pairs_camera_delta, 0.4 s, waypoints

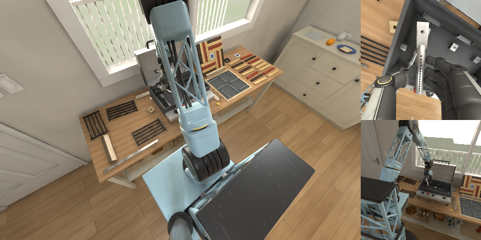R -88 -228 1013, 2 51 86, 54 -73 42, 17, tips 0 -22 175, 30 18 178, 0 19 178, -30 19 178. Base. Camera 954, 0 -53 -85

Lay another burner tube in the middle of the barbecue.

position x=+74 y=-40 z=+49 rotation rx=+0.8 ry=+10.6 rz=+16.2 grip=-14 thumb thumb_x=+0 thumb_y=+13 thumb_z=-5 index index_x=+0 index_y=-8 index_z=-2 middle middle_x=+0 middle_y=-6 middle_z=-2 ring ring_x=+0 ring_y=-7 ring_z=-2 | base forward=+0 left=+0 turn_left=+0.0
